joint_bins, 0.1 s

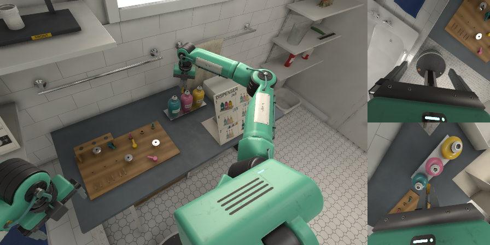R joints 116 75 -119 77 -83 88 -119, 559 -648 224, 0 0 -100, -87 -49 0, 7. L joints 111 38 -85 116 -67 99 -99, 454 121 371, 0 0 -100, 0 -100 0, 110. Torso joints 598. Base. Camera 149 98 957, 29 -56 -78, -84 -54 8

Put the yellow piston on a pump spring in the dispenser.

129 131 131 119 126 131 113 0 128 128 128 128 128 128 128 255 128 128 128 128
